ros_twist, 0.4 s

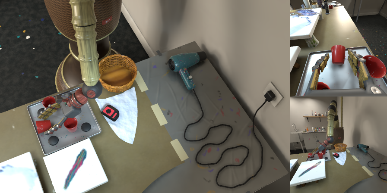R 439 -526 40, -26 -75 -60, -94 34 -1, 70. Base. Camera 1131 -662 1370, -34 36 -87, 66 75 5

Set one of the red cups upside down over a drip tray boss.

twist: {linear: {x: 0.000, y: 0.000, z: 0.000}, angular: {x: 0.00, y: 0.00, z: 0.00}}
gripper: {position: 0.043}
cmd_vel: {linear: {x: 0.000, y: 0.000}, angular: {z: 0.000}}
